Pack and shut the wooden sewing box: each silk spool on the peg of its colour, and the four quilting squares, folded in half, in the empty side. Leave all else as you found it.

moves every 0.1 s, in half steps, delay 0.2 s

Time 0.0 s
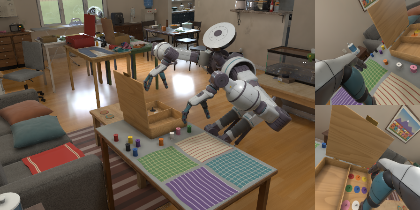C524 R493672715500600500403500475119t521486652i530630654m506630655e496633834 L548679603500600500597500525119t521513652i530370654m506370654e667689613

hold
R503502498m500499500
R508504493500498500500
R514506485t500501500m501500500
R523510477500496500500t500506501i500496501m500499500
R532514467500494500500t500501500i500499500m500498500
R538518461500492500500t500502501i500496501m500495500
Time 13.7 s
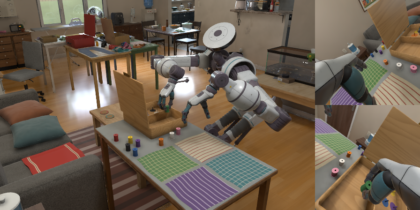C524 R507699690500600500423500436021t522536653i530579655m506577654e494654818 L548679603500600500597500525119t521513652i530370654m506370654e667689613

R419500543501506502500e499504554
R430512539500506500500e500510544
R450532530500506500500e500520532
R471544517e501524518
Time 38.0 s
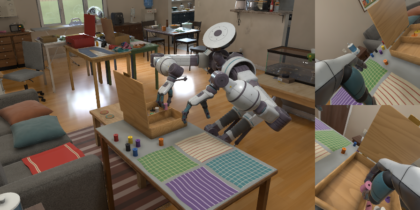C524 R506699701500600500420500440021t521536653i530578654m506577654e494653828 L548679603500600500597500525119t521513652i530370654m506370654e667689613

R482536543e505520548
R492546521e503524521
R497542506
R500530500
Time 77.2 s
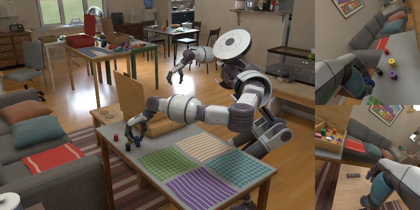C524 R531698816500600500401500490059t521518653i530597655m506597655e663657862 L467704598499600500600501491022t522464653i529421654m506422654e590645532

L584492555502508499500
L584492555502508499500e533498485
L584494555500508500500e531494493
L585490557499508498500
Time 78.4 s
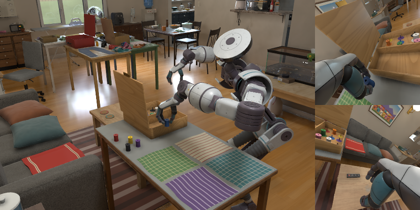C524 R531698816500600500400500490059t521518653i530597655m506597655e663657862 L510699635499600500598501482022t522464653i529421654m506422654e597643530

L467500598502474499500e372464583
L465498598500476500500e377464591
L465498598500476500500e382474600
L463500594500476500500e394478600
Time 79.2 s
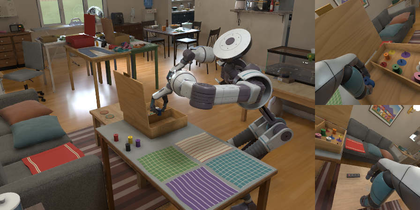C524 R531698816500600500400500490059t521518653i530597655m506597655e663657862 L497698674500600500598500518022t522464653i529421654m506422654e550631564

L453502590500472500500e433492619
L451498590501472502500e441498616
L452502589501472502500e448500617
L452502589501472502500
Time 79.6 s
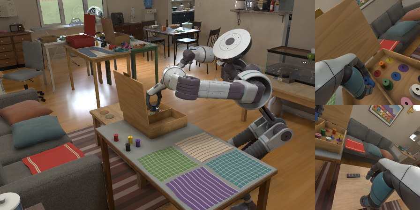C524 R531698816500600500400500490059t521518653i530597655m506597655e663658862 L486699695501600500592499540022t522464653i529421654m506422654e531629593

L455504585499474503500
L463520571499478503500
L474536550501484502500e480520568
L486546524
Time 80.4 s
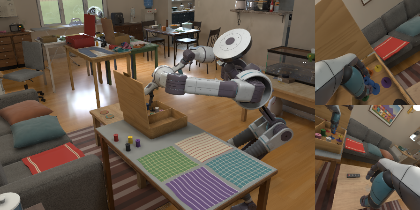C524 R531698816500600500401500490059t521518653i530597655m506597655e663657862 L475709715500600500581500559022t522464653i529421654m506422654e521636620

hold
L500500500
hold
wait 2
L502502499497500499500
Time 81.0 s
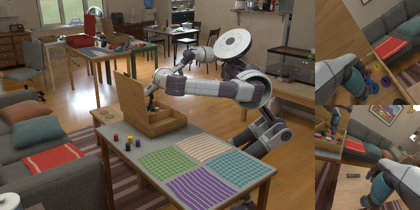C524 R531698816500600500401500490059t521518653i530597655m506597655e663657862 L475710715500600500581500559022t522464653i529421654m506422654e521636620

L502504499
L501506497496500498500
L500508496496500498500
L502510496496500498500
L502512496
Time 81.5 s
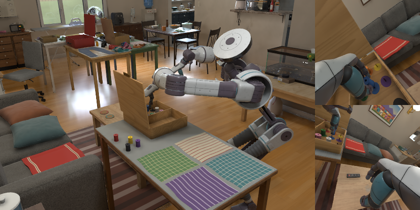C524 R531698816500600500400500490059t521518653i530597655m506597655e663657862 L475711714501600498581500559022t522464653i529421654m506422654e521637621

L501512497497500499500
L501512497
L500512500
L500514500e499502503
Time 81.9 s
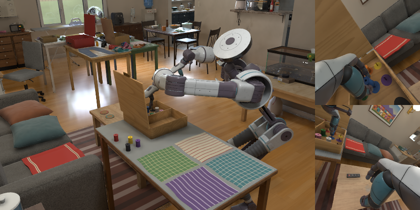C524 R531698816500600500401500490059t521518653i530597655m506597655e663657862 L475713714502600496581501558022t522464653i529421654m506422654e520638622

L500516500e499502503
L500518500e498508501
L500520500e498510501
L500518500
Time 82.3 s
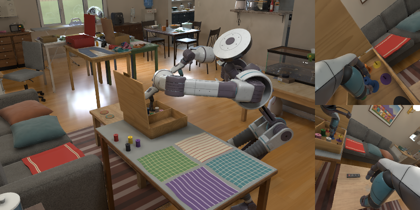C524 R531698816500600500400500490059t521518653i530597655m506597655e663657862 L475716714502600496581501558022t522464653i529421654m506422654e520638622

L498514501
L500512500
L500508500
hold
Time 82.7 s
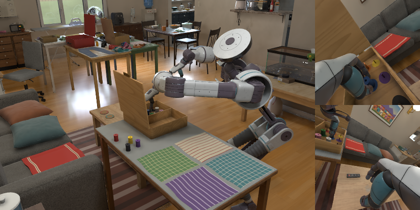C524 R531698816500600500401500490059t521518653i530597655m506597655e663657862 L475720714502600496581501558022t522464653i529421654m506422654e520641622

hold
hold
Lt501499500i500502500
Lt500499500i500501500
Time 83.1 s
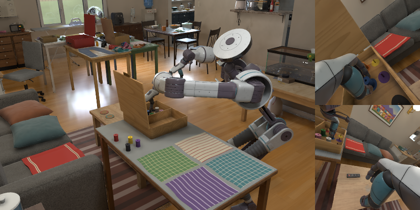C524 R531698816500600500401500490059t521518653i530597655m506597655e663657862 L475720714502600496581501558022t522464653i529421654m506422654e520641622

Lt500501500i500499500m500499500
Lt500501500
Lt500502500i500498500m500498500
Lm500498500
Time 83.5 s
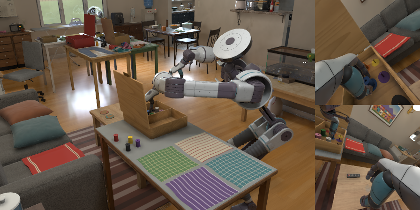C524 R531698816500600500401500490059t521518653i530597655m506597655e663657862 L475720714502600496581501558023t522464653i530420655m506421654e520641622

Lt500505500i500494500m500494500
Lt500505500i500494500m500493500
hold
hold
hold
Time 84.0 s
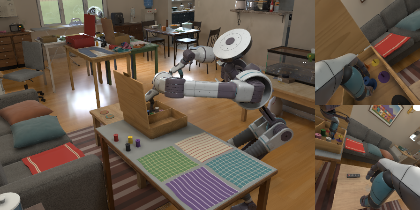C524 R531698816500600500401500490059t521518653i530597655m506597655e663657862 L475720714502600496581501558033t521469653i530415655m506416654e520641622

Lt500501501
hold
Lt500501500
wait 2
L500494500
L500484500
L500468500
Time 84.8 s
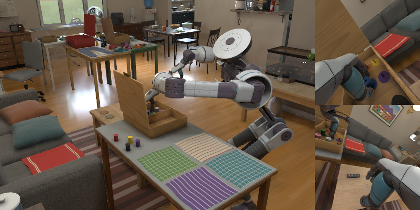C524 R531698816500600500401500490059t521518653i530597655m506597655e663657862 L475720714502600496581501558038t521472653i530413655m506413654e520641622

L502456499
L502442496e507468491
L506438490500502500500i500499500m500499500e510460482
L519452465500510500500e517464450
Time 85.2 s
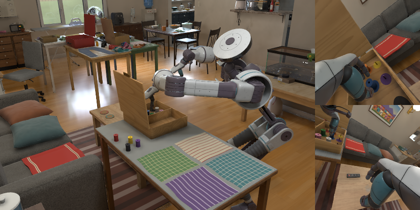C524 R531698816500600500401500490059t521518653i530597655m506597655e663657862 L475713714502600496581501558038t521472653i530413655m506413654e520638622

L533468438502520499500t500501500m500498500e525474413
L545488415502528499500e535490382
L547494407503530501500i500499500e544494374
L548498409503530501500t500501500e551498374
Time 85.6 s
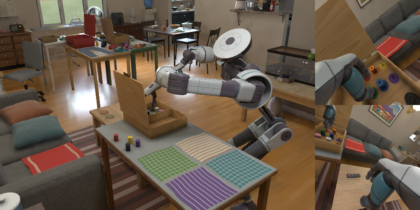C524 R531698816500600500401500490059t521518653i530597655m506597655e663657862 L481705703501600497588501548040t521472653i530412655m506411654e526631606

L548500409502528499500t500501500i500499500e558502375
L548500409502528499500e567504374
L547498407502530499500t500501500i500499500m500499500e577506378
L546498405502530499500e587510376
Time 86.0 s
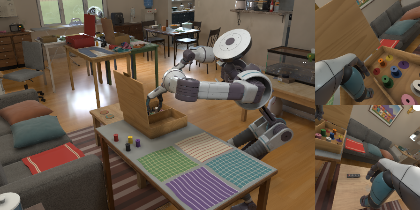C524 R531698816500600500401500490059t521518653i530597655m506597655e663658862 L491704684500600499596501529042t521473653i530411655m506411654e537631581

L544500405501528497500t500502500i500499500e593518382
L541500404501526497500e602520386
L538500403501526497500i500499500m500499500e611522393
L537500401500524500500e618524400
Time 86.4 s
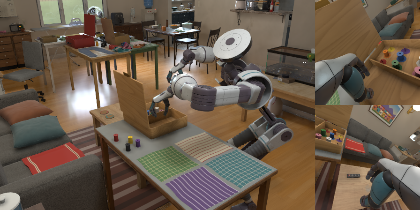C524 R531698816500600500401500490059t521518653i530597655m506597655e663658862 L500704668500600500599500511044t521474653i530410655m506410654e551633562

L535502402500524500500i500499500m500499500e623528409
L531502403499526498500e628526417
L524502400499526498500t501501500i500499500m500499500e631530427
L510500399499526498500e623532441
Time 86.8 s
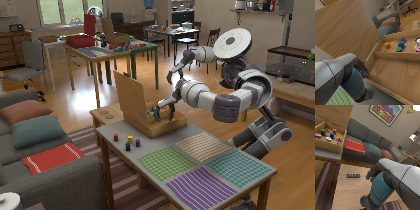C524 R531698816500600500401500490059t521518653i530597655m506597655e663657862 L508704646499600500600500491045t521475653i530409655m506409654e581639538

L491500398501522497500e606528456
L466502406501514497500e573522471
L444502417500508500500e540512486
L428504429e506504499
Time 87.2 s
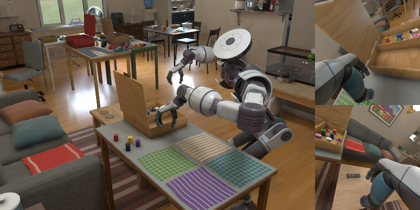C524 R531698816500600500401500490059t521518653i530597655m506597655e663658862 L508704628500600500597500476047t522476653i530408655m506408654e599644529

L420504436t500501500m500499500
L418504439500500500500
L418502439500502500500
L416502440e470494513
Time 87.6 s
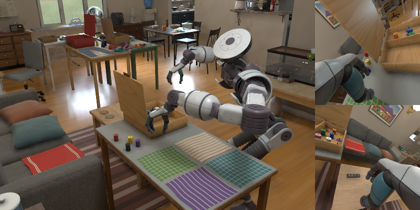C524 R531698816500600500400500490059t521518653i530597655m506597655e663657862 L493705614500600500597500474047t522476653i530408655m506408654e603646528

L413502447498502501500
L408504462
L404506483
L404506510e421488535
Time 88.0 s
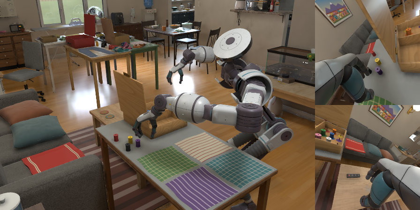C524 R531698816500600500400500490059t521518653i530597655m506597655e663657862 L476705602501600500596499472048t521476653i530408655m506408654e597645530

L408508533e416490543
L420520542e423494543
Re500496500 L438536537t500499500m500501500
L464550521e462510522
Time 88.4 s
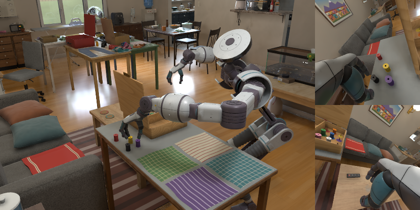C524 R531698816500600500400500490059t521518653i530597655m506597655e663657862 L455708606501600500596499472048t521476653i530408655m506407654e577644539

L489566509i500501500
L498550504
L503548501t500499500m500501500
L501536502t500497500i500502500
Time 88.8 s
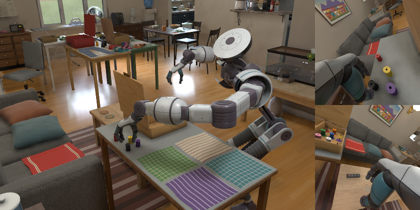C524 R531698816500600500401500490059t521518653i530597655m506597655e663657862 L450719608501600500596499473047t522475653i530409655m506408654e572647542

L500532500t500499500i500501500
L500522500i500500499
L500514500i500499500
hold
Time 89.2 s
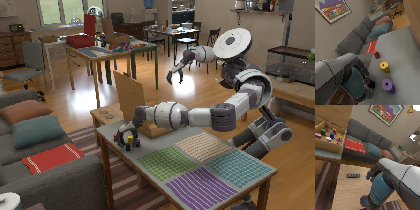C524 R531698816500600500400500490059t521518653i530597655m506597655e663657862 L450724608500600500596500473044t522474653i530410655m506409654e571649542

hold
hold
Lt500497500i500504500m500503500
Lt500494500i500507500m500506500
Lt500491500i500510500m500509500
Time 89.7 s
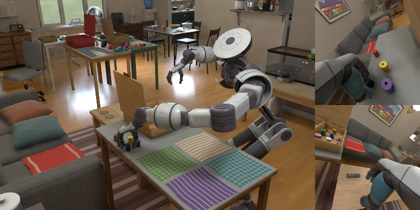C524 R531698816500600500400500490059t521518653i530597655m506597655e663657862 L450726608500600500596500473044t522474653i530410655m506410654e571650542

Lt500490500i500506500m500510500
Lt500497500i500506500m500504500
Lt500498500m500504500
Lt500501500i500502499m500500501
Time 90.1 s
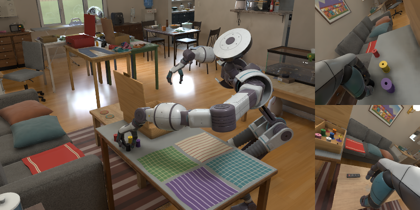C524 R531698816500600500400500490059t521518653i530597655m506597655e663657862 L450726608500600500596500473024t522464653i530419655m506420654e571650542

Lt500498499i500502499m500501500
hold
Lt500497500i500502500m500501500
Lm500501500
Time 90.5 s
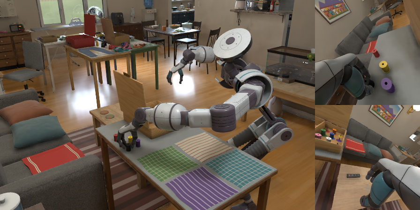C524 R531698816500600500401500490059t521518653i530597655m506597655e663657862 L450726608500600500596500473023t522464653i530421654m506421654e571650542

Lt500498500
Li500503500m500501500
Lt500498499
L500494500
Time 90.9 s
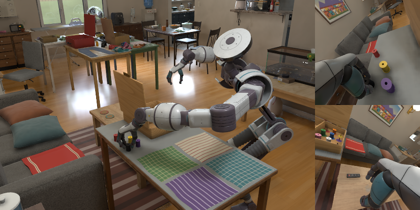C524 R531698816500600500400500490059t521518653i530597655m506597655e663657862 L450726608500600500596500473022t522464653i530421655m506422654e571650542

L500484500t500497500i500503499m500501500
L500466500e503484498
Re500504500 L502452499e505478497
L502440499t500497499i500503499m500501499e504472500
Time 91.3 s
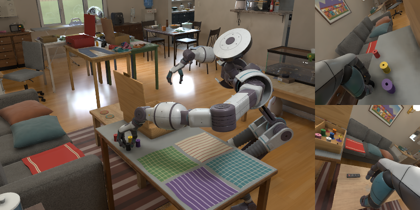C524 R531698816500600500401500490059t521518653i530597655m506597655e663657862 L450723608500600500596500473021t522463653i530423655m506423655e571650542

L502428499i500502500m500501500
L513430495t500498500
L529434485
L552450469
